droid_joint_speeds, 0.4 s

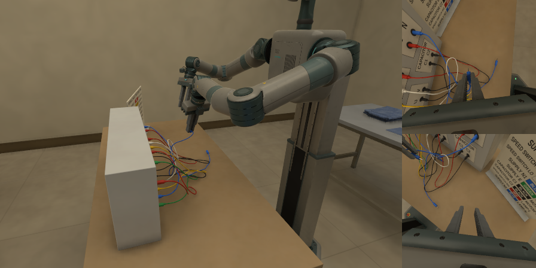R joints 9 65 -4 125 70 -88 5, 493 -420 244, 30 18 -94, 50 -87 -1, 34. L joints 73 13 -88 105 66 -71 19, 532 -127 212, 11 -36 -93, -96 -29 0, 12. Torso joints 905. Base. Camera 826 902 646, -30 -87 -40, -95 32 1

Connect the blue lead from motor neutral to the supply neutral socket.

[0.00, 0.00, 0.00, 0.00, 0.00, 0.00, 0.00, 0.74, -0.10, 0.06, 0.06, 0.26, -0.45, -0.21, 0.87, 1.00, 0.000, 0.000, 0.000, 0.000]
